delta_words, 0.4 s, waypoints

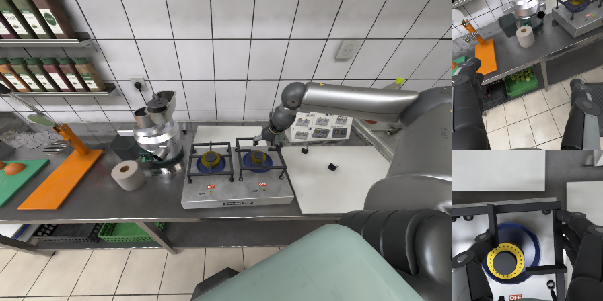R 194 486 535, 1 90 43, 100 -4 4, 94, tips 0 -55 146, 23 50 146, 0 57 146, -23 55 147. L -528 313 -65, 13 51 85, 90 30 -32, 126, tips 0 76 145, 23 -74 147, 0 -74 147, -23 -74 147. Base. Head -24 45. Camera 1472, 0 71 71, 100 0 0

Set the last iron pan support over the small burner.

R down 16 near 1 tipnear 2 tipright 1 close 15t500536496i500484500m500474499r500475499 L near 1 B500500500
